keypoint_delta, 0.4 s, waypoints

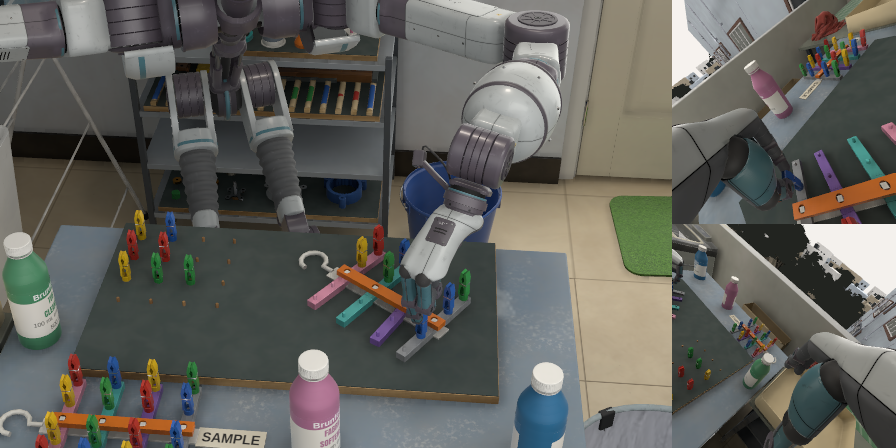R -566 877 1441, 0 100 0, 25 0 -97, 119, tips 21 -14 152, 30 130 154, 6 130 155. L 122 1149 1224, -2 100 -3, 50 4 86, 3, tips 20 -41 153, 24 -72 155, 9 -56 79. Camera 1240, -1 63 78, 100 1 0

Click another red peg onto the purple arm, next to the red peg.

R500500500 L456483521507502512492500487t501510501i498487500m500502510
